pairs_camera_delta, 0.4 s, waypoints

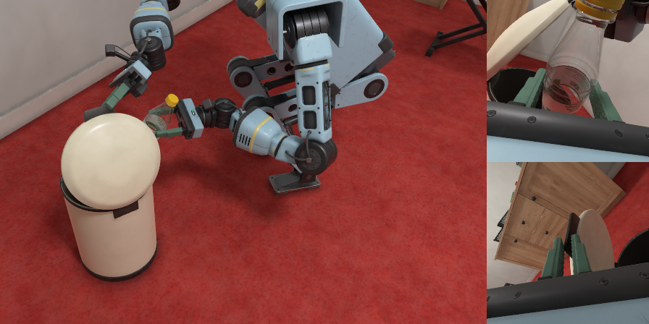R -326 -140 1063, -38 73 -56, -66 20 72, 13. L -243 -107 1218, -88 18 -44, -38 -82 42, 62. Camera 1246, 9 -73 -68

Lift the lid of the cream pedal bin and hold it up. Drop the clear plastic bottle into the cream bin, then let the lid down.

R: position x=+0 y=+1 z=+0 rotation rx=-0.1 ry=-0.1 rz=-0.3 grip=-2 | L: position x=-66 y=+43 z=-10 rotation rx=-5.8 ry=-8.4 rz=-4.5 grip=-2
